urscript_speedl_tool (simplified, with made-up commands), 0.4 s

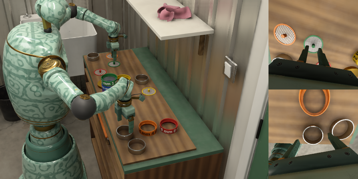R -46 999 1230, 0 100 -1, 53 -1 -85, 97. L -136 1013 1943, -1 100 1, 29 1 -96, 31. Base. Camera 1076, 0 55 84, 100 0 0

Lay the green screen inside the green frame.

right: speedl(in_tool([0.000, 0.000, 0.000, 0.00, 0.00, 0.00]), a=5)
right: rq_move(31)
left: speedl(in_tool([-0.001, 0.001, 0.074, 0.00, 0.01, 0.00]), a=5)
left: rq_move(255)
set_base([0.000, 0.000, 0.000])
